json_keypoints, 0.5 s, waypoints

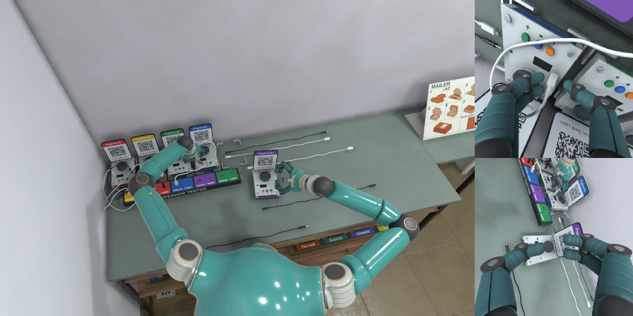R 492 -24 244, 45 70 -55, 77 1 64, 25, tips 0 -21 130, 12 20 131, -12 20 130. L 667 377 65, 39 0 -92, -65 71 -27, 29, tips 0 23 145, 12 -23 147, -12 -22 146. Base. Camera -273 3 1388, 59 10 -80, 16 -99 -1
{"right": {"points": [438.4, -108.1, 310.5, 475.3, -24.0, 230.1, 509.6, -23.4, 258.8], "thumb": [0.0, -21.4, 129.7], "index": [11.5, 20.5, 130.9], "middle": [-11.5, 20.4, 130.5]}, "left": {"points": [620.8, 376.9, 175.8, 651.4, 394.0, 58.5, 682.9, 359.5, 71.7], "thumb": [0.0, 23.4, 145.5], "index": [11.5, -22.5, 146.6], "middle": [-11.5, -21.9, 146.3]}, "base": [0.0, 0.0, 0.000]}

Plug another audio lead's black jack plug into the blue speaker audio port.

{"right": {"points": [438.9, -108.9, 332.8, 475.7, -24.8, 252.3, 510.1, -24.2, 281.2], "thumb": [0.0, -21.5, 129.7], "index": [11.5, 20.5, 130.7], "middle": [-11.5, 20.2, 130.6]}, "left": {"points": [593.6, 384.3, 350.9, 625.6, 367.3, 233.9, 637.4, 324.0, 253.7], "thumb": [0.0, 23.5, 145.3], "index": [11.5, -22.4, 146.5], "middle": [-11.5, -22.5, 146.2]}}
